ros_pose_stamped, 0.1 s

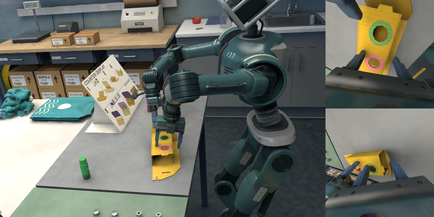R 440 19 89, -2 40 -92, 4 -92 -40, 60. L 388 133 56, 20 0 -98, -98 -4 -20, 80. Base. Camera 309 1267 781, 7 -89 -44, -100 -3 -9
right_pose: {position: {x: 0.4403, y: 0.0194, z: 0.0886}, orientation: {x: -0.979, y: -0.021, z: 0.005, w: 0.204}}
right_gripper: {position: 0.0599}
left_pose: {position: {x: 0.3877, y: 0.1332, z: 0.0561}, orientation: {x: -0.717, y: 0.690, z: -0.070, w: 0.070}}
left_gripper: {position: 0.0796}
base: {forward: 0.0000, left: 0.0000, turn_left: 0.000}

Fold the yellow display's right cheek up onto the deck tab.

right_pose: {position: {x: 0.4405, y: 0.0398, z: 0.0985}, orientation: {x: -0.976, y: -0.021, z: 0.006, w: 0.216}}
right_gripper: {position: 0.0598}
left_pose: {position: {x: 0.3865, y: 0.1333, z: 0.0465}, orientation: {x: -0.716, y: 0.693, z: -0.058, w: 0.057}}
left_gripper: {position: 0.0795}
base: {forward: 0.0002, left: 0.0000, turn_left: 0.000}
